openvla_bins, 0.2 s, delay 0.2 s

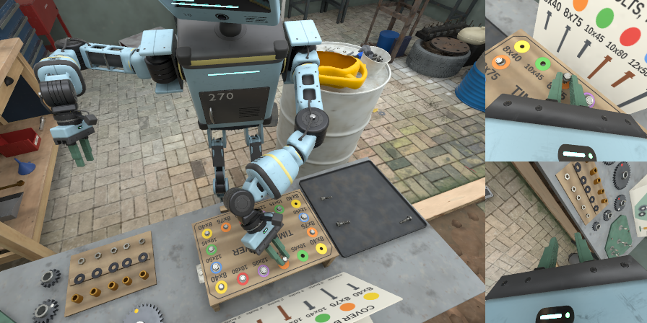R -501 -5 764, 7 90 42, -8 43 -90, 33. L 111 269 673, 59 79 19, -65 60 -46, 15. Base. Camera 838, -2 -64 -77

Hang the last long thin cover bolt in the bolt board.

128 128 128 128 128 128 76 128 129 128 128 128 128 0 128 128 128
